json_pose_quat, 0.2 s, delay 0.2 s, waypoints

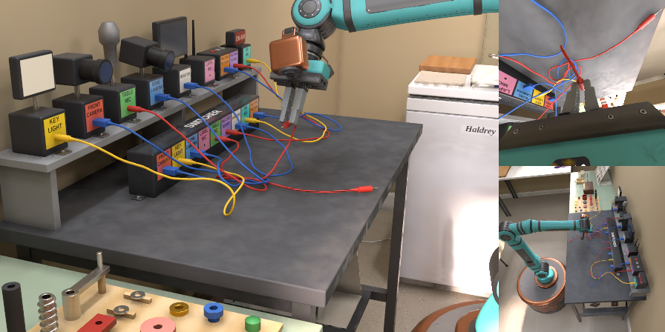R 558 140 132, 8 49 -87, -98 18 1, 11. Camera 211 1380 463, 31 -89 -32, -94 -33 1
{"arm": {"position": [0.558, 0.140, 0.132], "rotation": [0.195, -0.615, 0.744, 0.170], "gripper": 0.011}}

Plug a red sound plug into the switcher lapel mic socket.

{"arm": {"position": [0.620, 0.131, 0.129], "rotation": [0.250, -0.364, 0.892, 0.102], "gripper": 0.000}}
